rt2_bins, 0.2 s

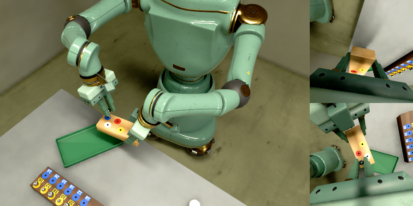R 635 -61 163, 4 25 -97, 98 -18 0, 15. L 643 29 100, 0 -42 -91, 100 0 1, 60. Camera 1053 294 851, -57 -27 -78, -43 91 0

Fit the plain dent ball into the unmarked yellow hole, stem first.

0 136 147 130 127 126 128 227 128 128 128 128 128 128 153
